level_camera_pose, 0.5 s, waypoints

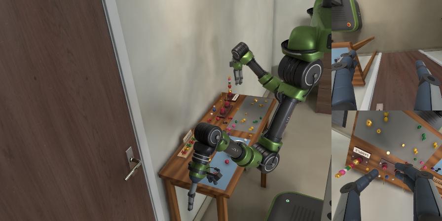R 325 873 1719, -2 100 0, 4 0 -100, 36, tips 0 -27 146, 12 26 147, -12 26 147. L 10 844 795, 0 100 0, -64 0 -77, 126, tips 0 75 145, 12 -74 147, -12 -74 147. Base. Camera 1880, -8 51 86, 99 15 0
R581718680498600500504500400036t500500500i500500500m500500500 L503711449500600500436500423126t500500500i500500500m500500500 B500500500

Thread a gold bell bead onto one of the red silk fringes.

R582718680500600500505500400057t500485503i500515503m500514503
